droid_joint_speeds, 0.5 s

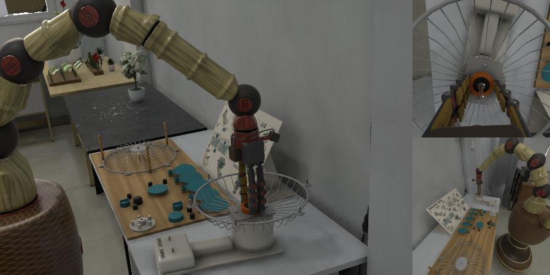R joints 22 31 22 77 0 49 151, 651 -248 872, 0 0 -100, -12 99 0, 50. Torso joints 168. Base. Camera 207 -1337 1476, 28 90 -33, 94 -32 -8

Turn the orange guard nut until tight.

[0.00, 0.04, -0.08, 0.06, -0.01, -0.01, 0.01, 0.52, 0.000, 0.000, 0.000, 0.000]
